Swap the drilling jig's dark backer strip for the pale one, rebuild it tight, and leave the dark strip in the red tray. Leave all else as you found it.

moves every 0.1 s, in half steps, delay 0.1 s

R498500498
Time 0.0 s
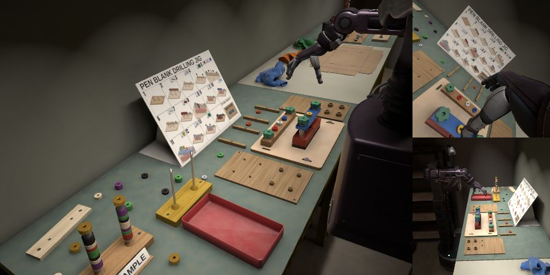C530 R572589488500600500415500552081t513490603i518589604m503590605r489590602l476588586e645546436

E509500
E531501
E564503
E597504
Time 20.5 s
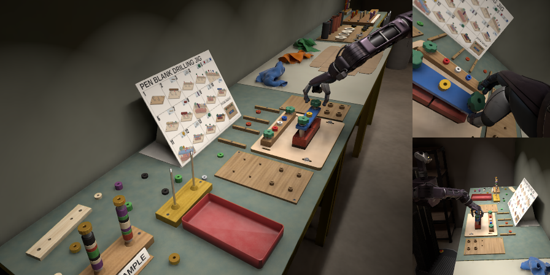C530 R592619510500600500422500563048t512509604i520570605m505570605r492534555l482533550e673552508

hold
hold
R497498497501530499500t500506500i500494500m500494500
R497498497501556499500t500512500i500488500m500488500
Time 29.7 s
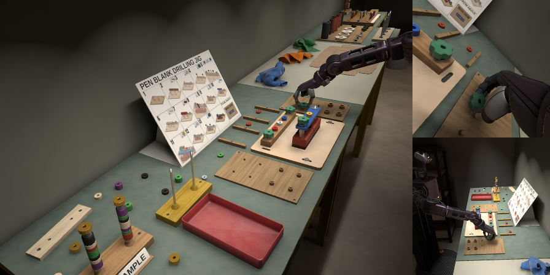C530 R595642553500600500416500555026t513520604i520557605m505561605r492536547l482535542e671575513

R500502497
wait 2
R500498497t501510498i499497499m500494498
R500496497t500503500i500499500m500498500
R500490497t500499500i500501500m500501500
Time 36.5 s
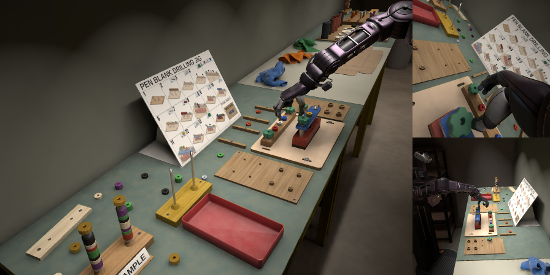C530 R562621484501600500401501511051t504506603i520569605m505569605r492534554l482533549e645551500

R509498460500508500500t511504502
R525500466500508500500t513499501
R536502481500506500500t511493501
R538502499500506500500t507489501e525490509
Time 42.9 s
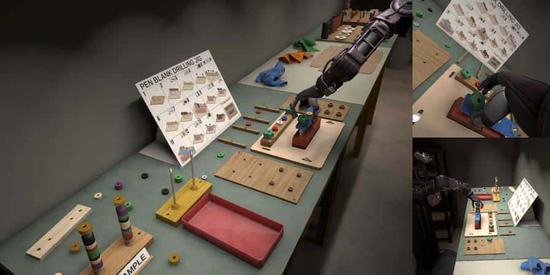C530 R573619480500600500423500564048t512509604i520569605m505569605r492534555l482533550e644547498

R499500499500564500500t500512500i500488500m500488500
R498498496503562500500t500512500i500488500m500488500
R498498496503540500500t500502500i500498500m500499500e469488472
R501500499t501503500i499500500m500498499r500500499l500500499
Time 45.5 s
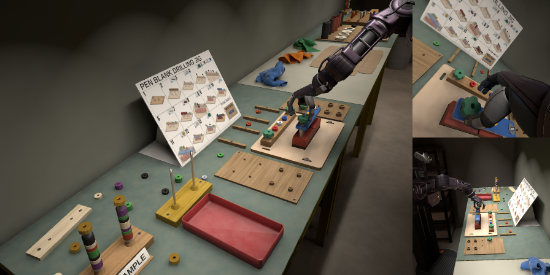C530 R572619485500600500432500573053t515504604i520569605m505570605r492534553l482533548e643547497

R496500526500528500500m500499500l500500501e488498492
R490500520500528500500t499504500l500500501
R487500515500524500500t501504500l501500501
R486500506500518500500l501500501
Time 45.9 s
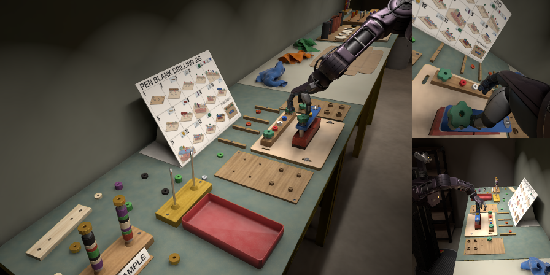C530 R571619491500600500446500584050t510507604i520569605m505570605r492534555l482533549e641546496

R495498506500512500500t503502501l500500501
R506498514t503501501
R527498503t503500501
R550500472t501499500
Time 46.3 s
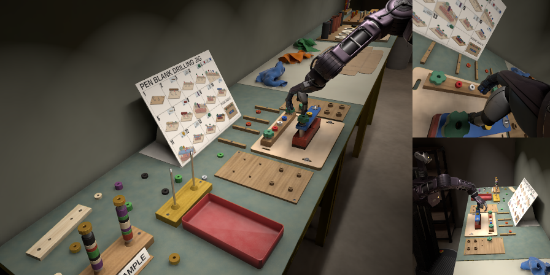C530 R570619493500600499454501589046t512510605i520569605m505570605r492534555l482533550e640547495

R538498443t500498500
R496498427e465488471
R468500436
R474500463
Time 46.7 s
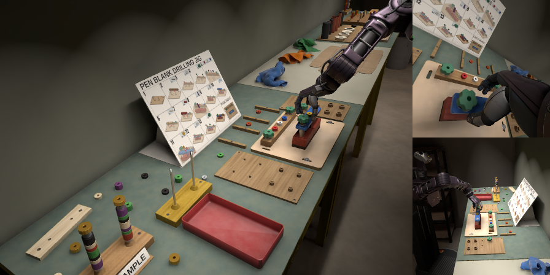C530 R576619485500600500453500588048t513509605i520569605m505570605r492534555l482533550e640545494

hold
hold
hold
hold
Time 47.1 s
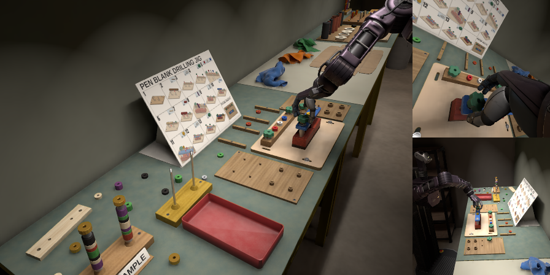C530 R573619481500600500453500589048t513509605i520569605m505570605r492534555l482533550e636545492

R498500496501504501500t500511500i500488500m500488500e494494492
R500500497501508501500e491488486
Rt500511500i500488500m500488500
Rt500501500i499500500m500500499
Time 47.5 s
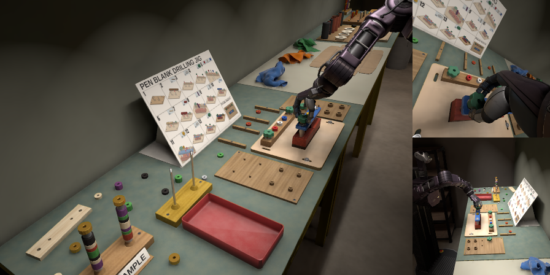C530 R573619480500600500456500590030t513517605i520559605m505561605r492534555l482533550e635544490

Rt500505498i499500499m500498498r500500499l501501499
R500500497500498500500t501512497i499497499m500495498r500500497l501500498
R500498497500480500500i500495499l501500498
R500498497500458500500t500508498m500493499l500500498
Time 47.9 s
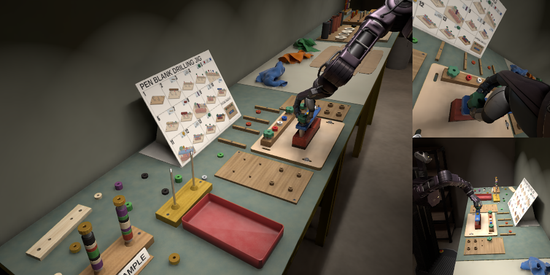C530 R573620480500600500455500589028t513519604i519559605m506561605r492534553l483533548e635543490

R501498499500446500500i500495499r500500498l500500498
R501498499500448500500r500500498l500500498
R501494499500466500500t500509498r500500498
R500492497r500500498l500501498
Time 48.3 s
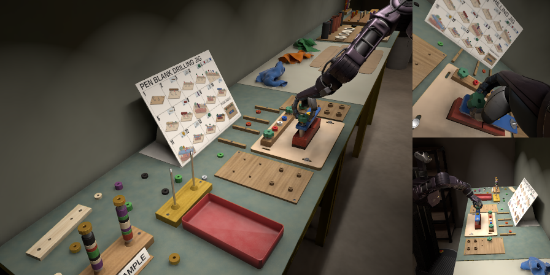C530 R573619481500600500430500572028t513519604i520558605m506560605r492533551l482533546e641544495

hold
Rr500501498l500501498
hold
hold
R500492497
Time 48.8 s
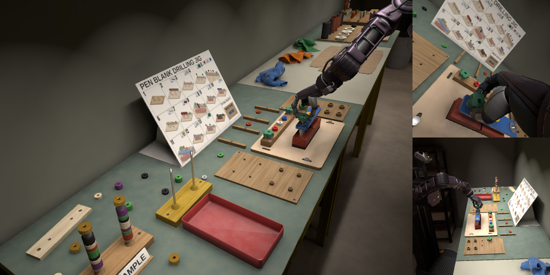C530 R573618480500600500426500567027t513519604i520558605m506560605r492534548l482534544e643544496

R500484497r499501499l500501499
R495472493501496499500
R486466485501492499500
R470476470500482500500
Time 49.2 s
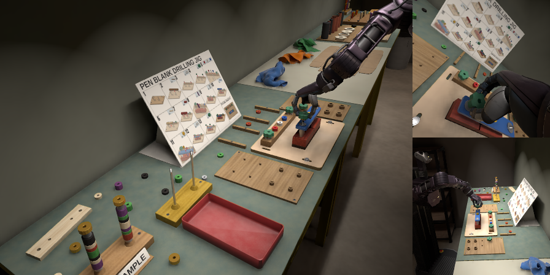C530 R573616480500600500426500567027t513519604i520558605m506560605r492535548l482535543e644542495

R452496457500472500500
R442518448500466500500
R439534445500464500500
R440546444500464500500t501511498m499493497r500501499
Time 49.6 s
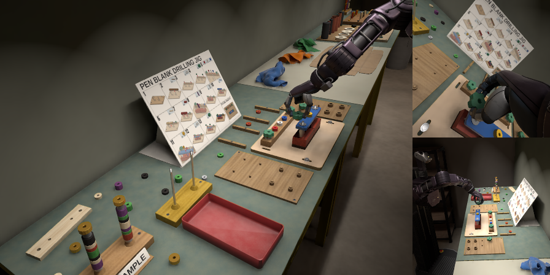C530 R565614473500600500416500554027t513519604i520558605m506560605r491535547l482535543e638544493

R442554445500464500500t501512498i499495499m499492497e447546479
R443564446500464503500t501514497m499491497e446550476
R446570449500466503500i499495499m500492498e451568483
R454570456499472501500i499494499m500491498e460588494
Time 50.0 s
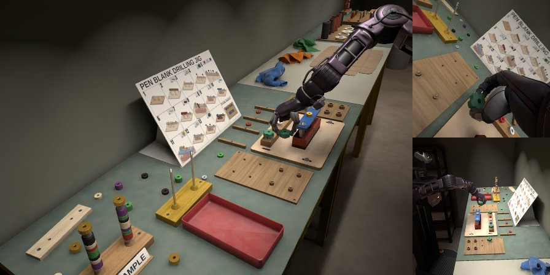C530 R553625462501600500405500531027t513519604i520557605m505560605r491536547l482535543e627553488

R464566465500478500500e473594500
R479558481501486501500e486584504
R489546488e496568504
R497532494499498501500t500510498i500497499m500493498e502552507
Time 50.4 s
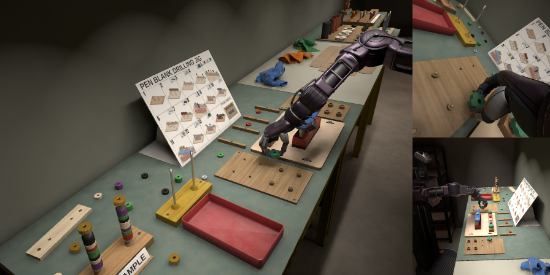C530 R545637456501600500401501516027t513519604i520557605m505560605r491536547l482535543e621570487

R500520497e505534507
R500510500e502518504
hold
hold
